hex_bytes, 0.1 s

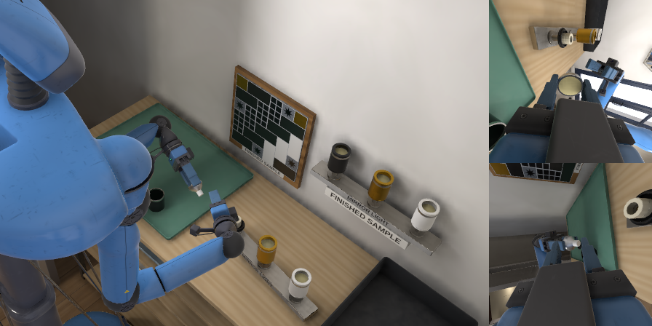R 15 1374 1120, -21 30 93, 30 93 -23, 42. L -56 1404 1209, 56 43 -71, 14 -89 -42, 47. Base. Camera 1573, 5 73 68, 100 -8 0

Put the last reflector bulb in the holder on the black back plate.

87C80476175587E7938EA83583C85F8CA7AF847901800800800
